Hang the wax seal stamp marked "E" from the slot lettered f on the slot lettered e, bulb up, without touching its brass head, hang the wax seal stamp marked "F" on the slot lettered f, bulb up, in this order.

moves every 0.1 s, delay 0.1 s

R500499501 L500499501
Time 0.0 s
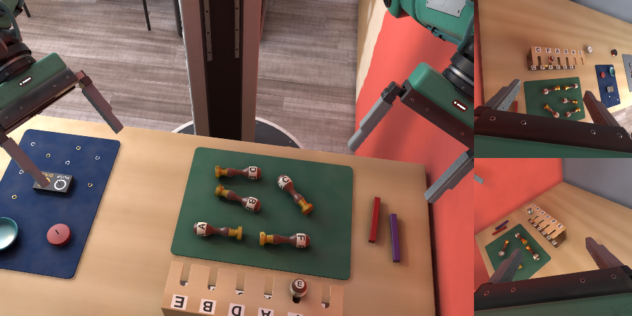C556 R451635345561554441430500428110e406623468 L550633337448576462417465542110e582637437

B498495500
B494483500
B490468500
B487458500
B486455500
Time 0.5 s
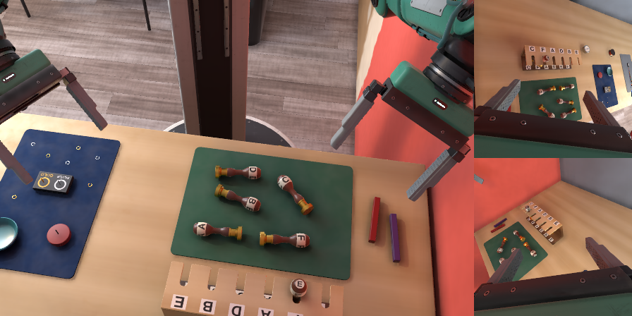C556 R439635347560554441430500428110e394623470 L539633339448576462417464542110e569637439

B487461500
B491473500
hold
hold
hold
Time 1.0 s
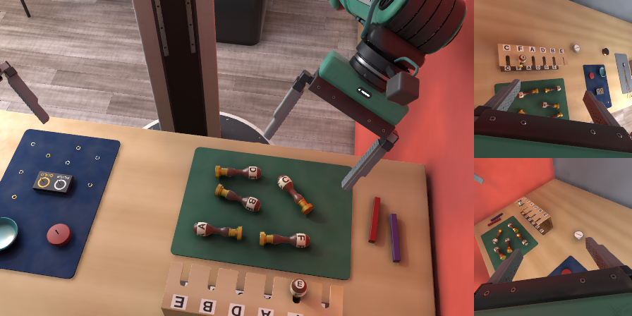C556 R426635350561554442430501428110e382624472 L526633341448576462417465542110e558637442

hold
hold
hold
hold
hold
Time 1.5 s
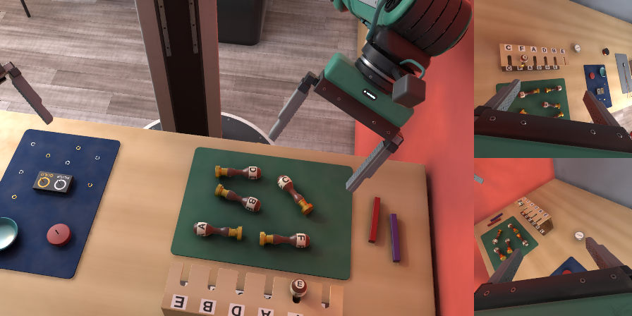C556 R426635349561554441430501428110e382623472 L525633341448577462417465542110e557637441

L502501500500500500460
L501505497499501498460
L500511492497503496460
L501521483496505493462
L503531476495506491500
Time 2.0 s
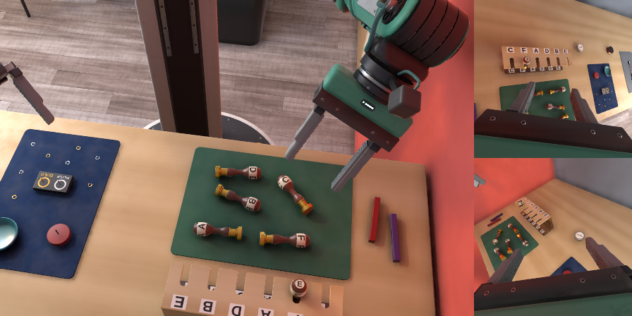C556 R426635349561554442430501428110e382623472 L526637338450578461417469546051e558636441

L504536471494507489500e505498488
L504538470493508488500e503498486
L503537471493508488500e503497484
L502534474494507488500e503497484
L502525480496505491500e501498487
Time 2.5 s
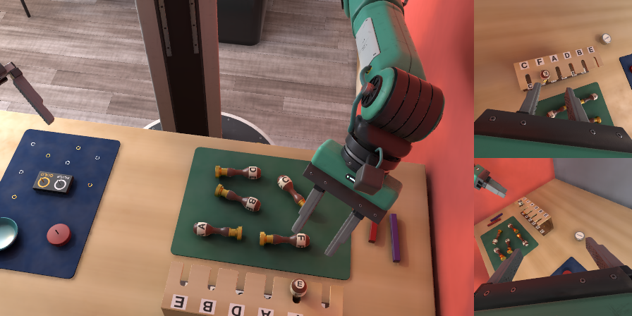C556 R426635349561554442430501428110e382623472 L527657322461583459420492560042e561635434

L502516488497503495500
L501506495498502497500
hold
L500499501
hold
